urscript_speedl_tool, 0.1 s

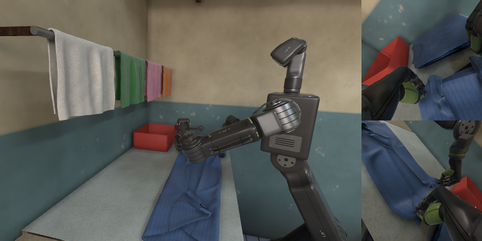R 224 415 1025, 1 100 1, -98 1 -20, 0, tips 15 41 123, 22 50 125, 8 50 126, -13 47 122, -27 49 110. L 35 415 1050, 1 100 0, 6 0 -100, 0, tips 13 -40 124, 16 -56 125, 1 -53 126, -13 -48 122, -28 -49 110. Base. Camera 487, 1 21 98, 100 -4 0

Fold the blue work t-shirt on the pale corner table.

speedl(in_tool([0.077, 0.026, -0.098, 0.03, -0.07, 0.07]), a=5) # right
rq_move(255) # right
set_thumb([0.000, 0.000, 0.000]) # right
set_index([0.000, 0.000, 0.000]) # right
set_middle([0.000, 0.000, 0.000]) # right
set_ring([0.000, 0.000, 0.000]) # right
set_little([0.000, 0.000, 0.000]) # right
speedl(in_tool([-0.008, 0.062, -0.089, 0.00, 0.00, 0.00]), a=5) # left
rq_move(255) # left
set_thumb([0.000, 0.000, 0.000]) # left
set_index([0.000, 0.000, 0.000]) # left
set_middle([0.000, 0.000, 0.000]) # left
set_ring([0.000, 0.000, 0.000]) # left
set_little([0.000, 0.000, 0.000]) # left
set_base([0.000, 0.000, 0.00])
